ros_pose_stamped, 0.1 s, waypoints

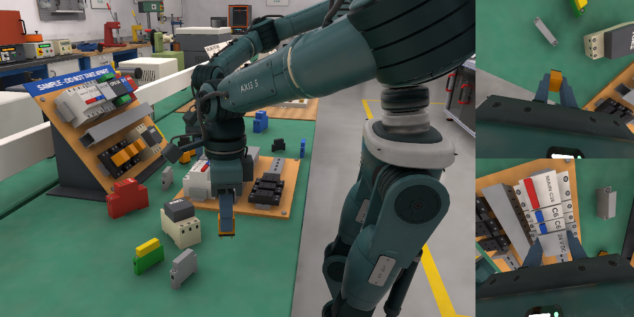R 430 40 72, 0 0 -100, 100 -1 0, 45. L 309 347 93, 0 0 -100, 30 -95 0, 20. Base. Camera 171 865 420, 21 -91 -37, -98 -22 0
right_pose: {position: {x: 0.4305, y: 0.0399, z: 0.0717}, orientation: {x: 0.710, y: 0.704, z: 0.000, w: 0.000}}
right_gripper: {position: 0.0445}
left_pose: {position: {x: 0.3093, y: 0.3472, z: 0.0935}, orientation: {x: -0.989, y: -0.150, z: 0.002, w: 0.001}}
left_gripper: {position: 0.0200}
base: {forward: 0.0000, left: 0.0000, turn_left: 0.000}

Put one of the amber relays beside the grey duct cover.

right_pose: {position: {x: 0.4301, y: 0.0407, z: 0.0747}, orientation: {x: 0.712, y: 0.702, z: -0.004, w: 0.000}}
right_gripper: {position: 0.0351}
left_pose: {position: {x: 0.3073, y: 0.3467, z: 0.0934}, orientation: {x: -0.988, y: -0.156, z: -0.001, w: -0.003}}
left_gripper: {position: 0.0111}
base: {forward: 0.0002, left: 0.0003, turn_left: 0.000}
